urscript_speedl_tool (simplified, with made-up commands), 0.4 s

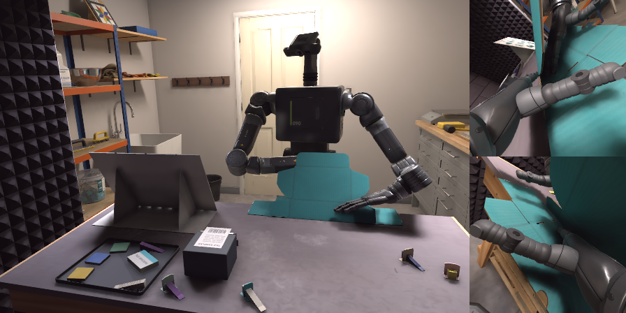R 342 547 1199, 4 98 -20, 21 -20 -96, 96, tips 122 1 31, 26 143 97, 4 155 100, -19 145 98, -38 123 85. L 433 517 1040, -27 96 -10, 93 23 -30, 96, tips 122 -2 32, 23 -144 97, 5 -153 102, -18 -145 98, -38 -124 85. Base. Camera 1414, -1 24 97, 100 4 0

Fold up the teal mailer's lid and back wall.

right: speedl(in_tool([0.000, -0.001, 0.000, 0.00, 0.00, 0.00]), a=5)
right: rq_move(0)
right: set_thumb([0.000, 0.000, 0.000])
right: set_index([0.005, 0.008, -0.007])
right: set_middle([0.005, 0.002, 0.000])
right: set_ring([0.007, 0.007, -0.009])
right: set_little([0.000, 0.000, 0.000])
left: speedl(in_tool([-0.007, 0.003, 0.000, -0.03, -0.01, 0.00]), a=5)
left: rq_move(0)
left: set_thumb([0.000, 0.000, 0.000])
left: set_index([0.014, -0.013, -0.021])
left: set_middle([0.000, 0.000, 0.000])
left: set_ring([0.000, 0.000, 0.000])
left: set_little([0.000, 0.000, 0.000])
set_base([0.000, 0.000, 0.000])
